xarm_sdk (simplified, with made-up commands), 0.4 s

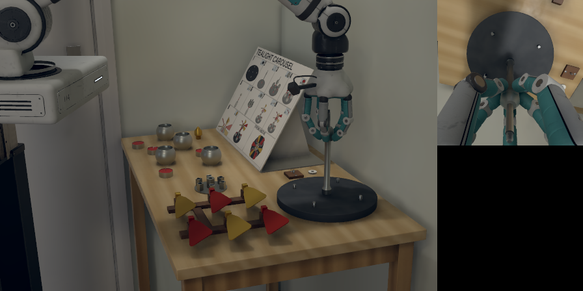R 681 177 948, 0 0 -100, 25 97 0, 19, tips 0 -18 146, 17 -5 146, 10 14 147, -10 14 146, -17 -5 147. Base. Camera 655 -1158 1357, -16 94 -31, 99 16 -3
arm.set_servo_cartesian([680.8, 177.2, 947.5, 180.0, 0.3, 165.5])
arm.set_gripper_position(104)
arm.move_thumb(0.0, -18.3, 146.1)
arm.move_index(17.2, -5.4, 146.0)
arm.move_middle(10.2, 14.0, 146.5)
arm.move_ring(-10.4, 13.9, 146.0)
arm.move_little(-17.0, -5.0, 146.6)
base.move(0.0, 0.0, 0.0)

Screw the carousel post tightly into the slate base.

arm.set_servo_cartesian([680.5, 176.8, 947.3, 179.9, 0.0, 116.5])
arm.set_gripper_position(26)
arm.move_thumb(0.0, -8.8, 141.4)
arm.move_index(2.6, -0.4, 137.7)
arm.move_middle(1.1, 1.3, 138.0)
arm.move_ring(-2.5, 2.4, 138.3)
arm.move_little(-1.7, -0.6, 138.1)
